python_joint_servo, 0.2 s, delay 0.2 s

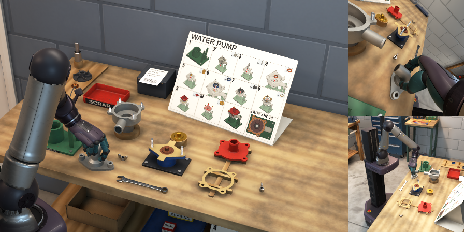R joints 9 24 47 119 -58 72 143, 416 75 41, 5 -1 -100, 30 -95 2, 28, tips 15 25 125, 24 68 125, 6 68 125, -10 42 56, -22 42 51. Torso joints 599. Base. Camera -594 -1039 1187, 65 51 -56, 63 -78 2
arm.servo_j([0.164, 0.415, 0.823, 2.080, -1.010, 1.258, 2.503])
arm.gripper.move(0.028)
arm.move_thumb(0.015, 0.025, 0.125)
arm.move_index(0.024, 0.068, 0.125)
arm.move_middle(0.006, 0.068, 0.125)
arm.move_ring(-0.010, 0.042, 0.056)
arm.move_little(-0.022, 0.042, 0.051)
torso.move(0.599)
base.move(0.000, 0.000, 0.000)

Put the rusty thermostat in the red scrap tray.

arm.gripper.move(0.037)
arm.move_thumb(0.015, 0.021, 0.125)
arm.move_index(0.024, 0.073, 0.125)
arm.move_middle(0.006, 0.073, 0.125)
arm.move_ring(-0.010, 0.040, 0.064)
arm.move_little(-0.021, 0.039, 0.058)
